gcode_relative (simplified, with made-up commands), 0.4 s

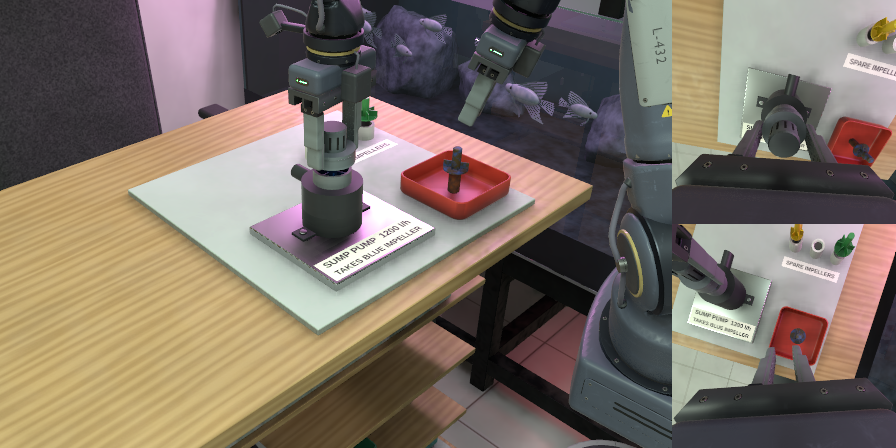R 382 103 158, 30 9 -95, 30 -95 0, 24. L 477 267 131, 0 0 -100, 6 -100 0, 58. Camera -74 874 549, 56 -62 -54, -74 -67 0

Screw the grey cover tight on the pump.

T2 G91 G1 X-0.5 Y0.0 Z-19.0 A0.0 B0.0 C0.0 S48.2
